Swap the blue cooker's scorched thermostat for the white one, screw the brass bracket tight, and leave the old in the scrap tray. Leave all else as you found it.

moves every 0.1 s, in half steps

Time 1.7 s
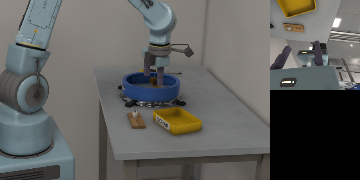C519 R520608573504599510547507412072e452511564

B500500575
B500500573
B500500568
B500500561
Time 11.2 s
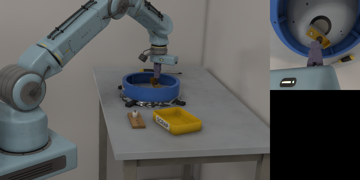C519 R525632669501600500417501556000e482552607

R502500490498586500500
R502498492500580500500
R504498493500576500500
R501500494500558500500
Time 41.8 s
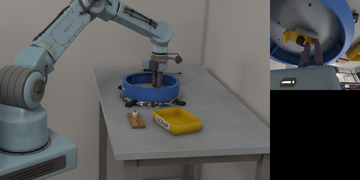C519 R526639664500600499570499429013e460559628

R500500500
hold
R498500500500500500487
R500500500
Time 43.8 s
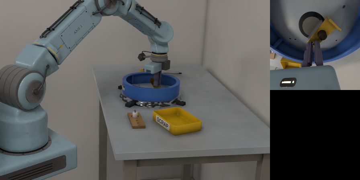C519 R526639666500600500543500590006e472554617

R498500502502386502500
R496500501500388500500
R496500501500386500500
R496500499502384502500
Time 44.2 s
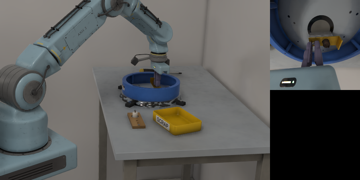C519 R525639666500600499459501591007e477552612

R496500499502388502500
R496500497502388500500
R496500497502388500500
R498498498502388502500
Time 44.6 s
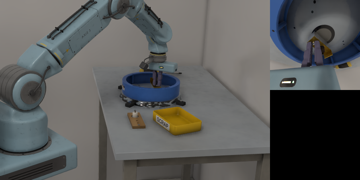C519 R525639666500600500405500531007e482552607

R498498498502390502500
R499498496502390502500
R501498496502390500500
R500498498502390500500
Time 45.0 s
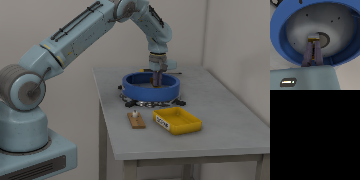C519 R525639665501600499413500451007e487553602

R500498498502394502500
R502498498502392502500
R502498498502394502500
R502496498502400502500e522512480
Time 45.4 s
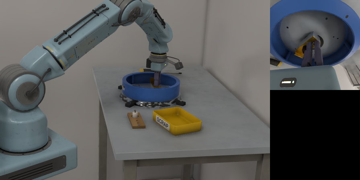C519 R525639664500600499475500403007e491555599

R502496500502404502500
R502498500502428502500
R500500500500468500500
hold
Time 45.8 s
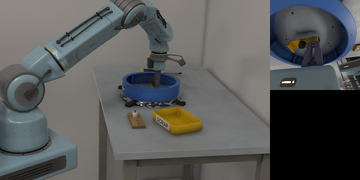C519 R525639664500600500516500401007e494556596

R500500500500500500500
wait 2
R500490500
R501476496
R497460485
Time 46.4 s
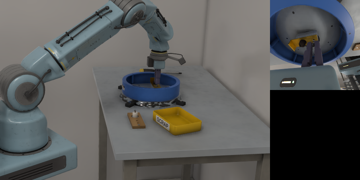C519 R525636664500600500516500401007e494555596

R492452470
R483460442
R478476414
R474488397
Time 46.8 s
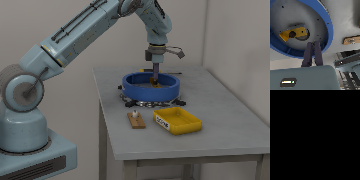C519 R523629655500600500516500401007e491544585

R472494395
R472498395
R472500393
R472498396
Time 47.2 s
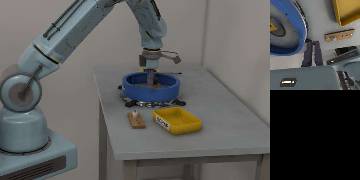C519 R516628629500600500516500401007e486531569

R472502396
R473518399
R476536404
R479552418
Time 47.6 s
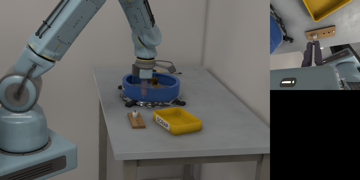C519 R511632607500600500516500401007e481525556

R481562431
R485556450
R491540465
R497518485
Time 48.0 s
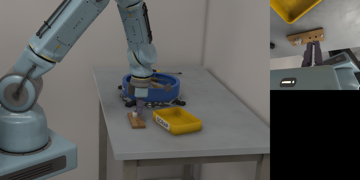C519 R508643595500600499516499401007e484526554

R499504496
hold
hold
hold
R500504500
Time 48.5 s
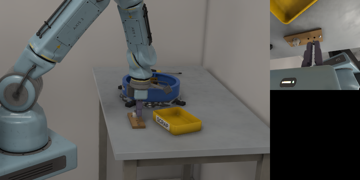C519 R507644594500600499516499401007e484526554

R498510498
R498512498
R498512498
R498512498
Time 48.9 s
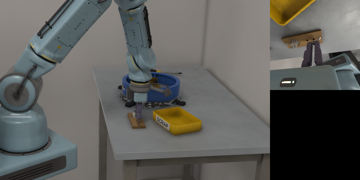C519 R507646594500600499516499401007e485528555

R498512500
R500510500
R500510500
R500508500
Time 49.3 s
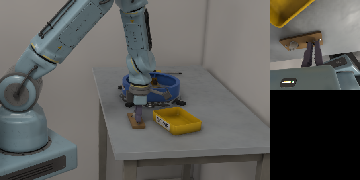C519 R507649594500600499516499401007e486529556

R500506500
hold
hold
R500498500502500500510
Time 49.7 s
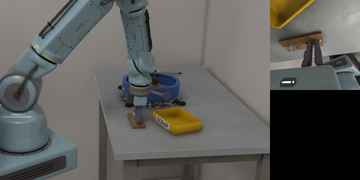C519 R507649594500600499516499401007e487529556

R500498500502500500506
hold
hold
hold
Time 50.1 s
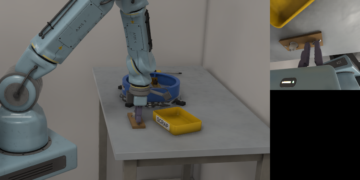C519 R507649594500600500516500401013e487529556

R500490500
R502478502
R504466521502500492500
R507458546501500486500
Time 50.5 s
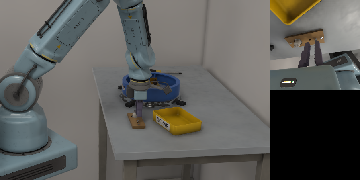C519 R508643597504600501516500401013e484527555

R509450569502500482500
R511446580502500478500
R511450588503500476500e462482546
R512460592505500476500
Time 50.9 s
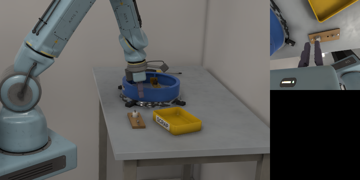C519 R510632615520598503516500401013e475522564

R515476597505500476500
R512488602503500474500
R512496602503500476500
R513498600505498476500
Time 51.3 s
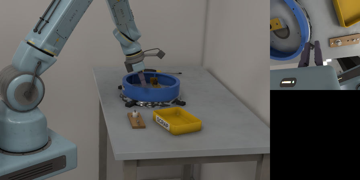C519 R513629636536593506516500401013e471524580

R512498602505498476500
R512498604503500476500
R513500600503500476500
R512502602503500476500
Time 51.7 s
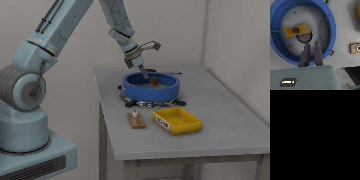C519 R515629656550586508516500401013e468531596

R511504598505500476500
R511508590504498478500
R508508571504498482500
R506506550500500488500
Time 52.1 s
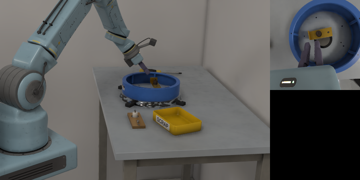C519 R517630675562577510516500401013e464540610

R505502525502500492500
hold
hold
hold
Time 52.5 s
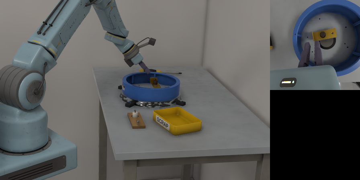C519 R517630679565575511516500401013e463542613

R512514502
R522528504
R526534505
R523528507498498500500
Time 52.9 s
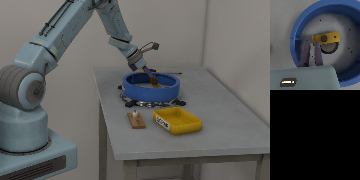C519 R521636680565575511516500401013e466546615

R519522508
R513516507500500500500
R505508503
hold
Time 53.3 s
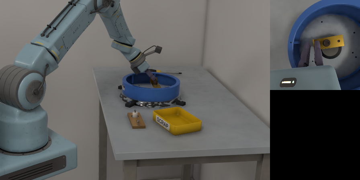C519 R524639681565575511517500401013e468549617

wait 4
R498500502
hold
hold
hold
R500500500500500500487
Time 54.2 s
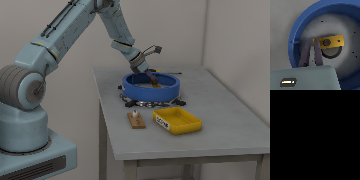C519 R523638681565575511517500401013e467549617

hold
hold
hold
hold
